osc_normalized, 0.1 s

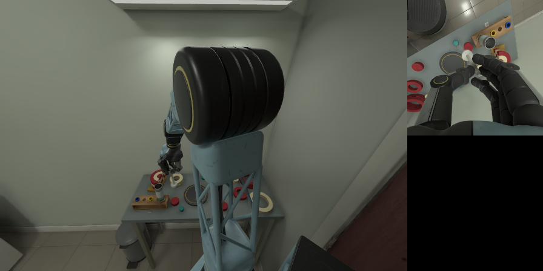R 549 -146 1184, 19 6 -98, 94 29 20, 6, tips 0 -12 175, 30 3 175, 0 17 180, -30 1 175. Camera 5 139 1722, 62 -62 -48, -71 -71 0

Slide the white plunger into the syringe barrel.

[0.095, 0.086, 0.025, 0.003, 0.006, 0.143, 1.00, 0.000, 0.000, 0.000, 0.000, 0.000, 0.000, 0.000, -0.006, -0.003, 0.000, 0.000, 0.000]
